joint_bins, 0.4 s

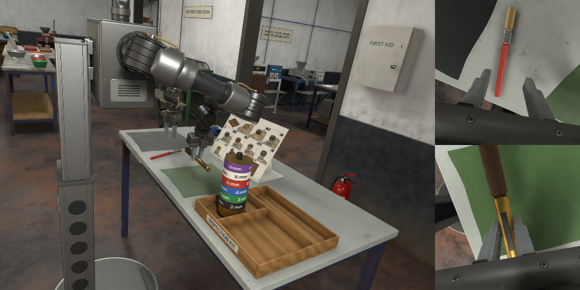R joints 70 14 -99 110 -69 -24 90, 380 -31 128, -1 22 -98, 100 1 0, 19. L joints 83 45 -122 122 -60 -23 3, 370 301 122, 0 0 -100, 35 -94 0, 49. Torso joints 885. Base. Camera -175 -1183 654, 47 82 -34, 88 -45 12

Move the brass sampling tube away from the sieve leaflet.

118 117 126 79 148 136 81 0 106 126 127 110 143 117 117 93 128 128 128 128
